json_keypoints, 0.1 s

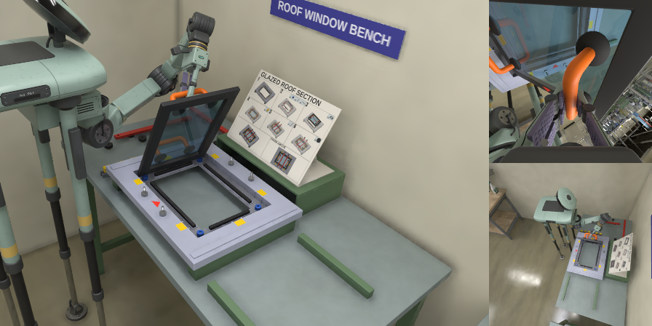R 440 -263 397, -52 -40 -75, -9 -85 52, 16. Base. Camera -333 -1270 953, 62 58 -53, 72 -69 8
{"arm": {"points": [503.3, -214.2, 486.5, 441.9, -247.2, 387.2, 438.7, -278.2, 406.1]}, "base": [0.0, 0.0, 0.000]}

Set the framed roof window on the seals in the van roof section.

{"arm": {"points": [503.0, -231.6, 483.7, 439.6, -269.4, 388.5, 438.1, -287.0, 398.7]}, "base": [0.0, 0.0, 0.001]}
